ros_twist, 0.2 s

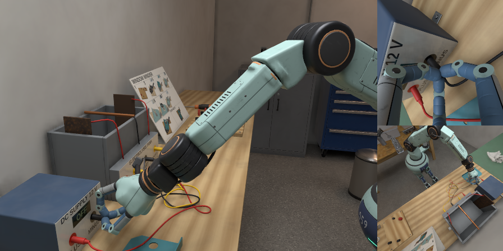R 736 153 51, 72 -12 -68, -67 12 -73, 1, tips 0 -7 130, 9 3 134, -9 3 134. Camera 516 731 470, 5 -95 -31, -100 -6 1

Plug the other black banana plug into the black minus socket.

twist: {linear: {x: 0.011, y: -0.004, z: 0.000}, angular: {x: 0.00, y: 0.00, z: 0.00}}
gripper: {position: 0.001}
thumb: {thumb_x: 0.000, thumb_y: -0.043, thumb_z: 0.019}
index: {index_x: 0.067, index_y: 0.037, index_z: 0.034}
middle: {middle_x: -0.069, middle_y: 0.037, middle_z: 0.034}
